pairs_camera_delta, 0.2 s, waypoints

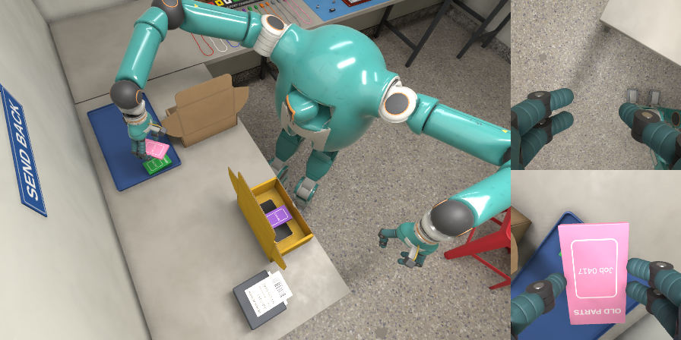R -335 -75 927, -6 48 88, -27 84 -47, 52, tips 0 -35 145, 12 34 146, -12 34 146. L 372 217 776, -8 52 85, -80 -54 25, 40, tips 0 29 145, 12 -28 147, -12 -28 146. Base. Camera 956, 5 -48 -88

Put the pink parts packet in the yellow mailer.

R: position x=+91 y=+31 z=+4 rotation rx=+0.4 ry=-5.4 rz=-9.9 grip=-15 thumb thumb_x=+0 thumb_y=+5 thumb_z=-1 index index_x=+0 index_y=-5 index_z=-1 middle middle_x=+0 middle_y=-5 middle_z=-1 | L: position x=+1 y=-1 z=-1 rotation rx=-0.3 ry=+0.0 rz=+0.0 thumb thumb_x=+0 thumb_y=+0 thumb_z=+0 index index_x=+0 index_y=+0 index_z=+0 middle middle_x=+0 middle_y=+0 middle_z=+0 | base forward=+0 left=+0 turn_left=+0.0
